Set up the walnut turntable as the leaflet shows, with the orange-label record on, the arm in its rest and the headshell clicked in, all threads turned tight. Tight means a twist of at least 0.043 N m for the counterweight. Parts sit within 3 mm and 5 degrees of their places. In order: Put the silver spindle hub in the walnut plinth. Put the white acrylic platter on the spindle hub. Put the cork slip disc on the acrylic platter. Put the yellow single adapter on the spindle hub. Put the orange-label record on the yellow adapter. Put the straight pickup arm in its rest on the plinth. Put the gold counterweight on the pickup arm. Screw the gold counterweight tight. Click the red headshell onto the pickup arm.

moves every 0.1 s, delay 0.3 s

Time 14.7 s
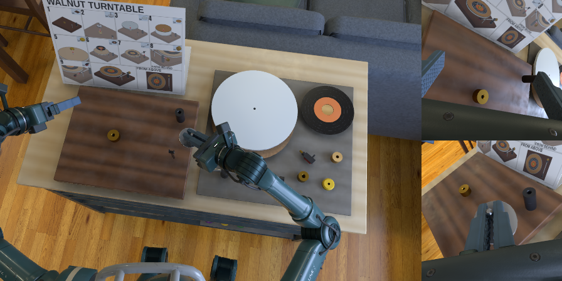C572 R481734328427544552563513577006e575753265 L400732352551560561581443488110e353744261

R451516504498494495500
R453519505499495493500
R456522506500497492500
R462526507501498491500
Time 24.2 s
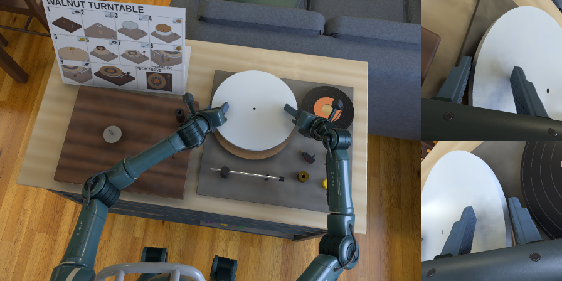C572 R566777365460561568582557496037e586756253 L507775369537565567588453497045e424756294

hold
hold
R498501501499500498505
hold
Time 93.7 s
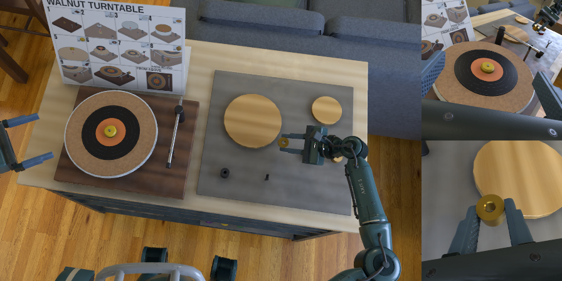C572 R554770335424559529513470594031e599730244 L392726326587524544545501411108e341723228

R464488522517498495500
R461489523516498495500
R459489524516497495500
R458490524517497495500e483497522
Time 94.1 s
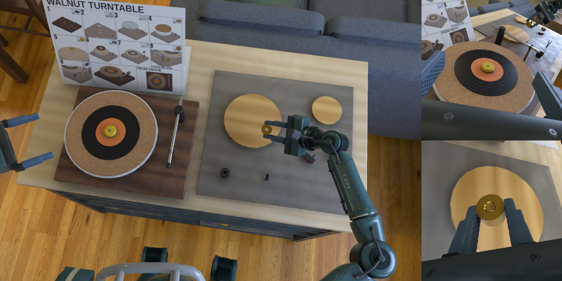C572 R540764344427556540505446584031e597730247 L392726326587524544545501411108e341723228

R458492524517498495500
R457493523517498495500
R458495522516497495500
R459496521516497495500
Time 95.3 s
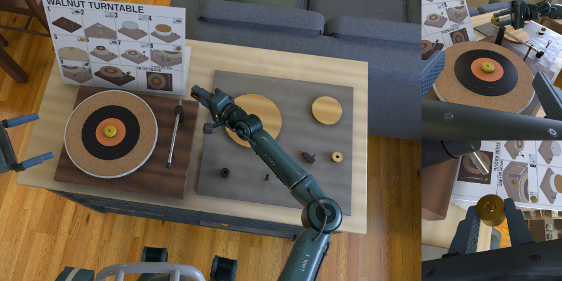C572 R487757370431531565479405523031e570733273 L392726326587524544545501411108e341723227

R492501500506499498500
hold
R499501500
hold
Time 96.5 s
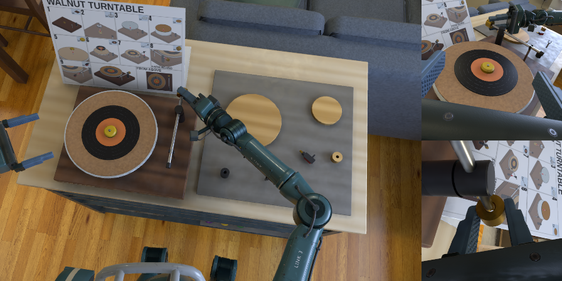C572 R478757370430523568473404504031e564734276 L392726326587524544545501411108e341723227

R499500496
hold
hold
hold
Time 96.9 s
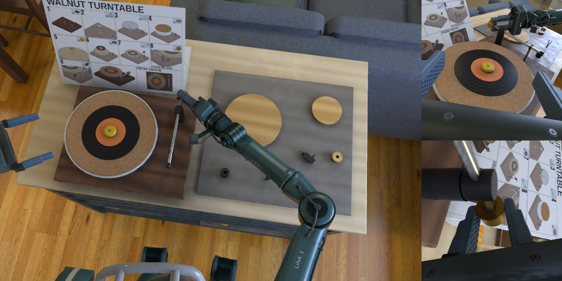C572 R478758367430523568473404504031e566728275 L392726326587524544545501411108e341723228

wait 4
R498500496500500499500
R498500494500500498500
R498500494499500496500
R499500496499500494500
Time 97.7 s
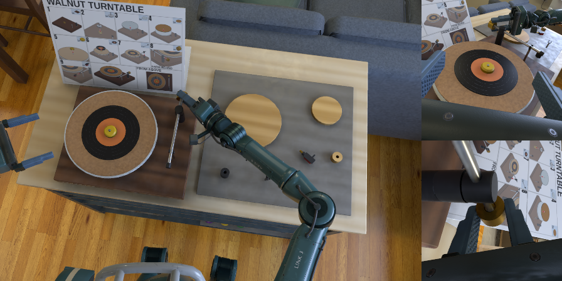C572 R477758367430523568473404504031e565727275 L392726326587524544545501411108e341723227

R499501497498500491500
R499501497498500489500
R499501497498499488500
R499501497498499489500
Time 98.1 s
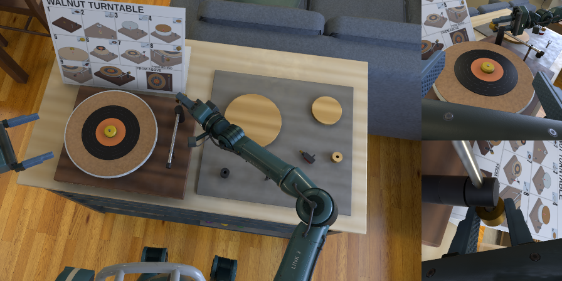C572 R477758365432527568467406505031e562715276 L392726326587524544545501411108e341723228

R499501497498500491500
R499501498498500494519
hold
hold
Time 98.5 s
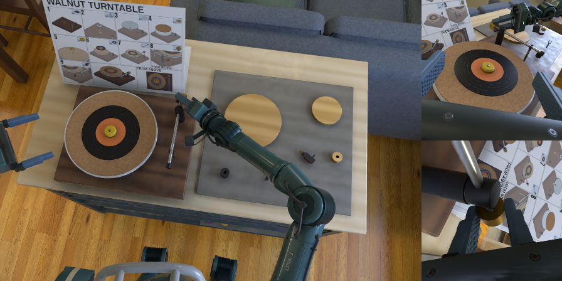C572 R477758365437540567452413507031e556703275 L392726326587524544545500411108e341723228

hold
hold
R496501500499498501500
R493502502498496502500
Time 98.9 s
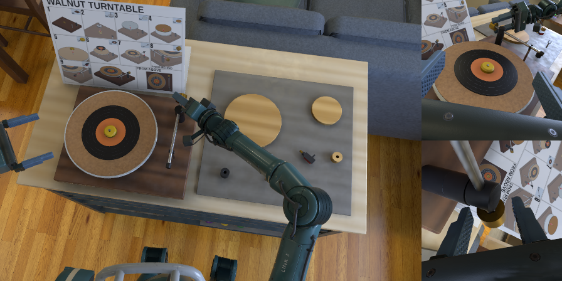C572 R477758365440544566447415508050e553700275 L392726326587524544545501411108e341723227

R489505505496493502500e512546508
R485506506495491503500e504557510
R483507506495489504500e493553509
R485506507495490505500e483541507 Le500500499
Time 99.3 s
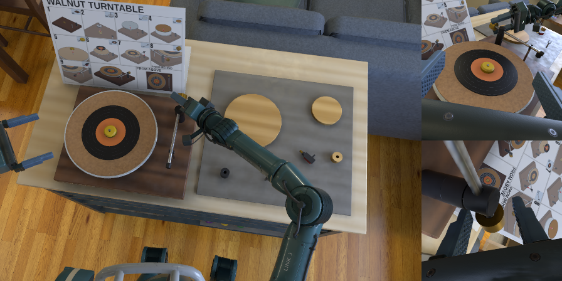C572 R475758365437544564448415508050e556707276 L392726326587524544545501411108e341723227

R487504504496492504500
R491503502498495502500
R494498501499498501500
R498494501
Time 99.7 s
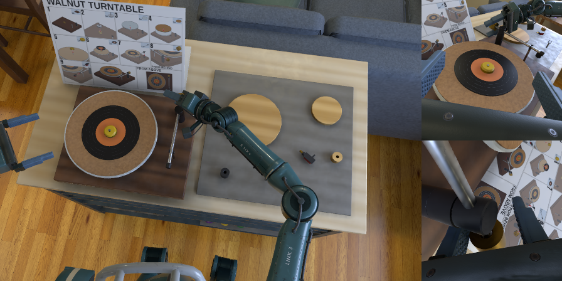C572 R469761368426545550452413508050e554728280 L392726326587524544545501411108e341723227

R508490499
R518487497
R524486497
R523488497
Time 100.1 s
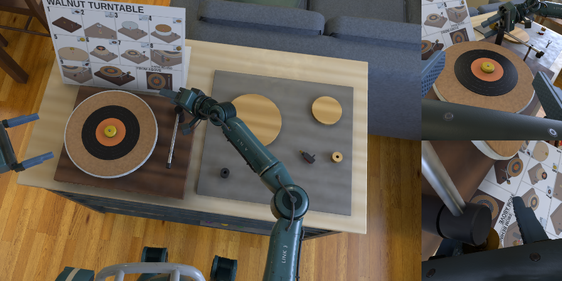C572 R466761369423545545453412508050e550731281 L392726326587524544545501411108e341723228

R515495498
R504504499
R481514502
R464521505
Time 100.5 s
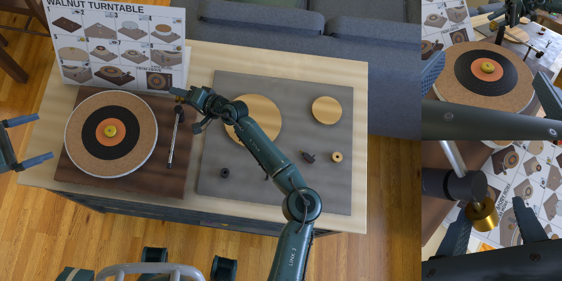C572 R475756367423545546453412508050e558729279 L392726326587524544545501411108e341723228

R471514504
R491499502
R509491499
R519487497
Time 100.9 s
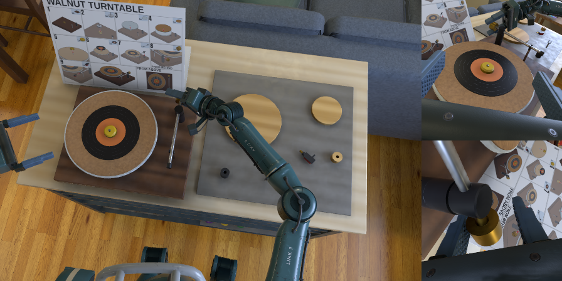C572 R468761368423545545453412507050e552732280 L392726326587524544545501411108e341723228

R524486496
R523487497
R515495498
R503504500
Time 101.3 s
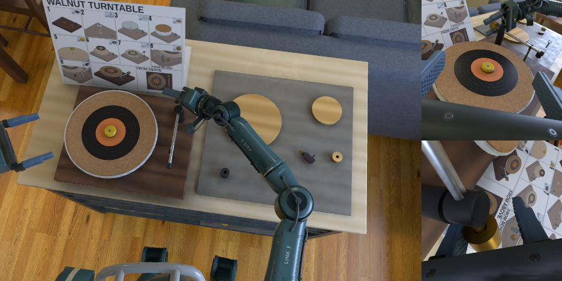C572 R470759368423545546453412508050e554731280 L392726326587524544545501411108e341723228

R481515502
R464521505
R471513504
R490500501
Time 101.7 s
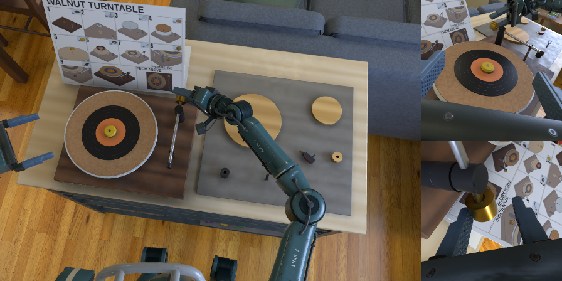C572 R476756367423545546453412508050e559730278 L392726326587524544545501411108e341723228

R509491499e508492498
R519487497e517489496
R524486497
R523487497
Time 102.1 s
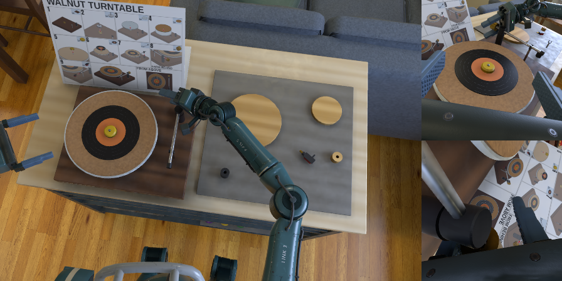C572 R466761369423545546453412508050e550732281 L392726326587524544545500411108e341723228

R515494498
R503504499
R481515502
R464521504
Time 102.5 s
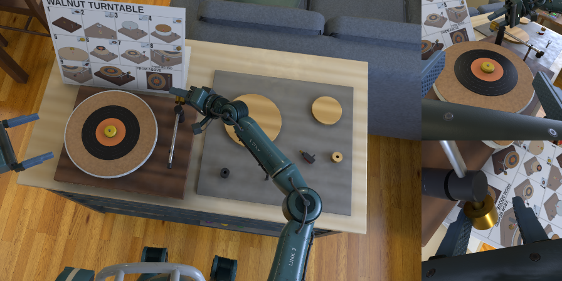C572 R475756367423545546453412508050e558729279 L392726326587524544545500411108e341723228

R471513503
R490499501
R510491499
R519488497
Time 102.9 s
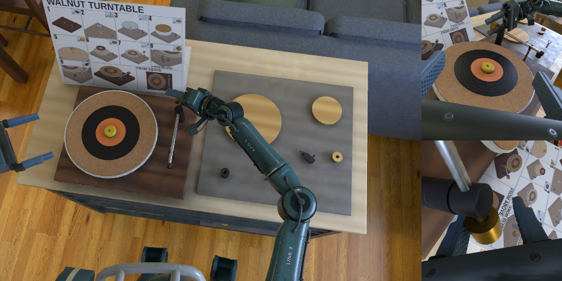C572 R468761368423545545453412507050e552732280 L392726326587524544545501411108e341723228

R524486497
R523487497
R515494498
R503504499
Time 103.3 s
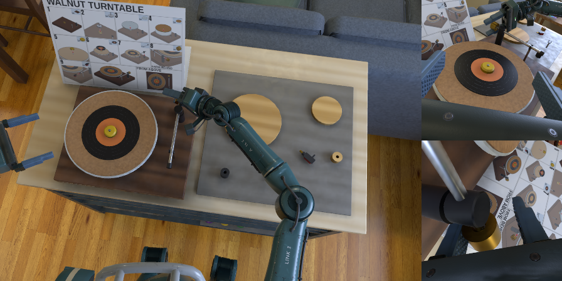C572 R470759368423545546453412508050e554730280 L392726326587524544545501411108e341723228

R481515502
R464521504
R471513503
R490499501
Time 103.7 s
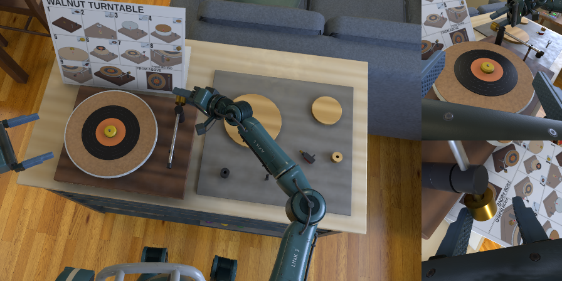C572 R476756367423545546453412507050e559730278 L392726326587524544545501411108e341723228

R509491499
R519488497e516490497
R524486496
R523487496
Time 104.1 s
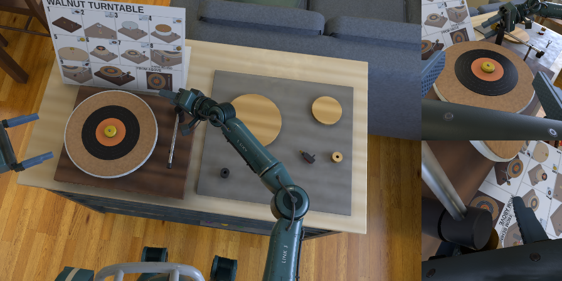C572 R466761368423545546453412508050e551732281 L392726326587524544545500411108e341723228

R515494498
R503503500
R481515502
R464521504
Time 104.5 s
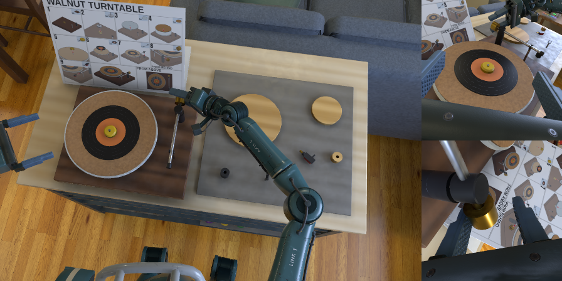C572 R475756367423545546453412508050e559729278 L392726326587524544545500411108e341723228

R471513503
R490500501
R509491499
R519487497
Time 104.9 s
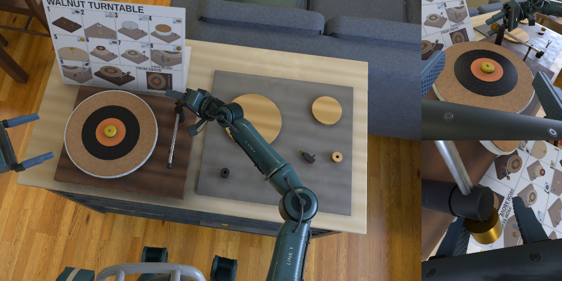C572 R468761367423545545453412507050e553731280 L392726326587524544545501411108e341723228

R524486496
R523488496
R515495498
R507502500
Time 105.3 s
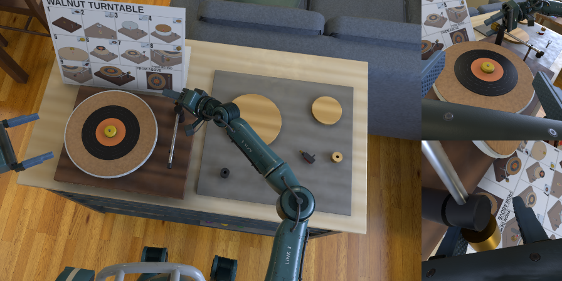C572 R470759367423545546453412508050e555730280 L392726326587524544545501411108e341723228

hold
hold
hold
R479512503
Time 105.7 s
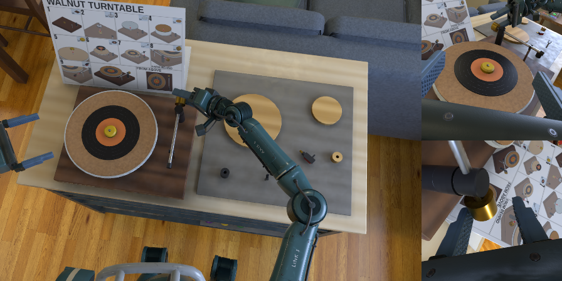C572 R477756366423545546453412507050e560729278 L392726326587524544545501411108e341723228

R461521505
R469514504
R490499502e491495503
R509491499
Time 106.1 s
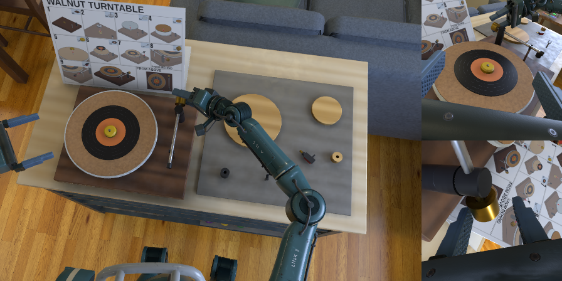C572 R474758367423545546453412508050e557731279 L393726326587524544545501411108e341723228

R519487497
R524486497
R523487497
R515495498
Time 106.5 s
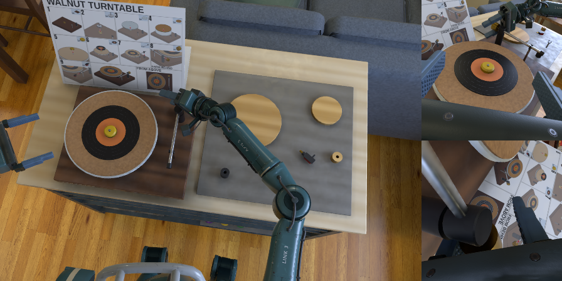C572 R467760368423545546453412508050e552731280 L392726326587524544545500411108e341724228

R503504499
R481514502
R464520505
R471513504
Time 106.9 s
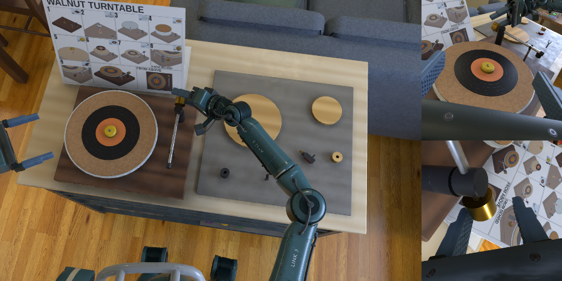C572 R476756366423545546453412508050e560729278 L392726326587524544545501411108e341724228

R490500501
R509491499
R519488497
R524486497
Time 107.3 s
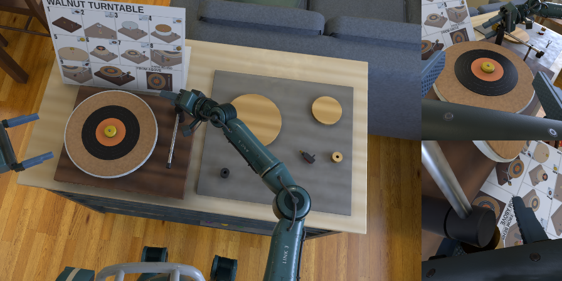C572 R465762368423545545453412508050e551732281 L392726326587524544545500411108e341724228

R523487497
R516494498
R507502499
R500506498500500502500
